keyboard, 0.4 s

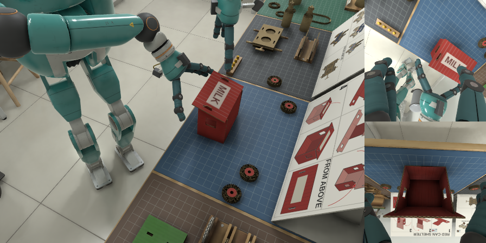R 39 575 576, 58 76 -28, 39 5 92, 126, tips 0 -102 126, 12 102 129, -12 102 129. L 105 464 648, 0 100 -1, 6 -1 -100, 126, tips 0 75 145, 12 -74 146, -12 -74 148. Base. Camera 662, -1 76 65, 100 1 0

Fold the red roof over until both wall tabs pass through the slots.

R> a50 r8 w26
